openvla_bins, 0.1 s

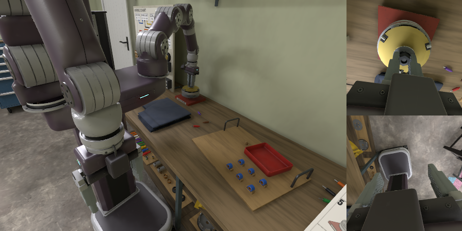R -119 151 367, -1 86 51, -72 35 -60, 94. L 124 -222 1214, 0 86 51, 57 43 -71, 21. Base. Camera 555, 1 -86 -51

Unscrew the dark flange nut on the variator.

128 128 128 128 128 128 255 128 128 128 128 95 108 0 128 128 128
